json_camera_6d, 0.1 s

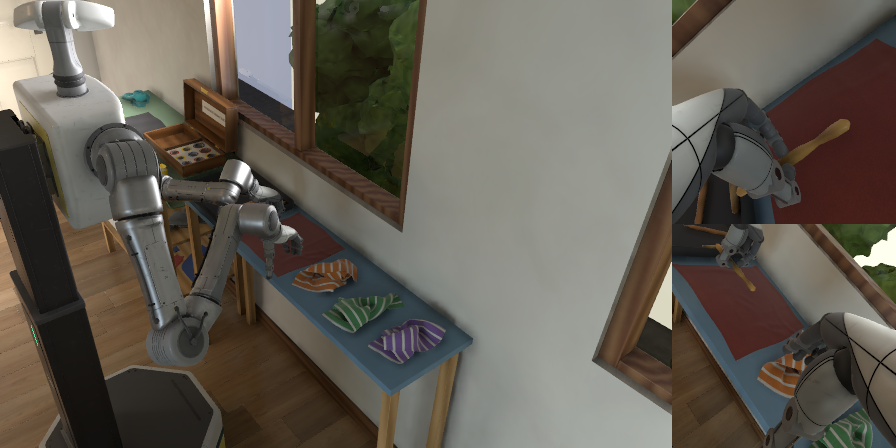R -156 102 1642, -3 83 56, 45 -49 75, 104, tips 9 -10 133, 25 112 135, 6 113 135, -11 113 131. L -211 -6 1942, -4 83 56, -75 34 -56, 1, tips 18 -39 122, 19 -64 123, 7 -48 70, -11 -46 61. Base. Camera 1137, 3 -83 -56
{"right": {"position": [-0.156, 0.102, 1.642], "rotation": [-0.895, -0.272, 0.354, 0.445, -0.488, 0.751], "gripper": 0.104, "thumb": [0.009, -0.010, 0.133], "index": [0.025, 0.112, 0.135], "middle": [0.006, 0.113, 0.135], "ring": [-0.011, 0.113, 0.131]}, "left": {"position": [-0.211, -0.006, 1.942], "rotation": [0.657, 0.440, -0.613, -0.753, 0.345, -0.560], "gripper": 0.001, "thumb": [0.018, -0.039, 0.122], "index": [0.019, -0.064, 0.123], "middle": [0.007, -0.048, 0.070], "ring": [-0.011, -0.046, 0.061]}, "base": [0.000, 0.000, 0.000]}

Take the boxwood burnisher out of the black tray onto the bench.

{"right": {"position": [-0.156, 0.102, 1.642], "rotation": [-0.895, -0.271, 0.355, 0.445, -0.488, 0.751], "gripper": 0.104, "thumb": [0.009, -0.010, 0.133], "index": [0.025, 0.112, 0.135], "middle": [0.007, 0.113, 0.135], "ring": [-0.011, 0.113, 0.131]}, "left": {"position": [-0.191, 0.012, 1.930], "rotation": [0.639, 0.443, -0.629, -0.769, 0.333, -0.546], "gripper": 0.000, "thumb": [0.018, -0.042, 0.121], "index": [0.020, -0.060, 0.122], "middle": [0.007, -0.048, 0.070], "ring": [-0.011, -0.046, 0.061]}, "base": [0.000, 0.000, 0.000]}
